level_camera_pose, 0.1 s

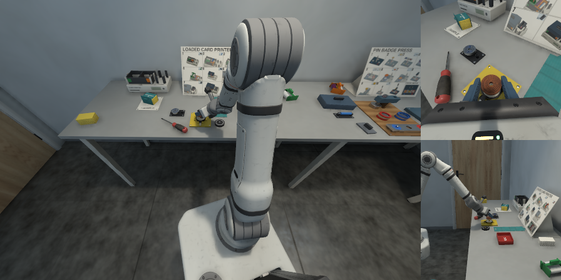R -55 504 636, -52 63 57, 73 -1 68, 46. Base. Camera 567, 0 76 65, 100 0 0
R486626409448563557573499568046 B500500500

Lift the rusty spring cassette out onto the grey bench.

R485626414448563558574499568036
